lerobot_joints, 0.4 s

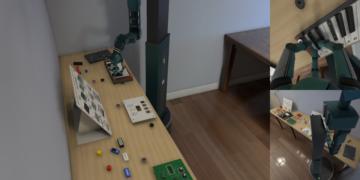R joints -97 -9 119 -17 -75 -158, 79 295 71, 3 -3 -100, -29 -96 2, 23, tips 0 -20 152, 17 10 152, -17 10 152. Torso joints 756. Base. Camera -739 1554 954, 39 -72 -58, -89 -45 -3
{"j1.pos": -97.1, "j2.pos": -9.4, "j3.pos": 119.1, "j4.pos": -17.1, "j5.pos": -74.8, "j6.pos": -157.7, "grip.pos": 16, "thumb_x.pos": 0.0, "thumb_y.pos": -19.7, "thumb_z.pos": 152.3, "index_x.pos": 17.2, "index_y.pos": 9.9, "index_z.pos": 152.2, "middle_x.pos": -17.3, "middle_y.pos": 10.0, "middle_z.pos": 152.1, "t1.pos": 756.0, "forward.pos": 0.0, "left.pos": 0.0, "turn_left.pos": 0.0}

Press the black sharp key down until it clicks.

{"j1.pos": -96.5, "j2.pos": -8.9, "j3.pos": 118.7, "j4.pos": -17.8, "j5.pos": -77.3, "j6.pos": -161.3, "grip.pos": 16, "thumb_x.pos": 0.0, "thumb_y.pos": -20.4, "thumb_z.pos": 152.7, "index_x.pos": 17.2, "index_y.pos": 10.2, "index_z.pos": 152.1, "middle_x.pos": -18.3, "middle_y.pos": 10.6, "middle_z.pos": 152.8, "t1.pos": 756.0, "forward.pos": -0.2, "left.pos": 0.0, "turn_left.pos": 0.0}
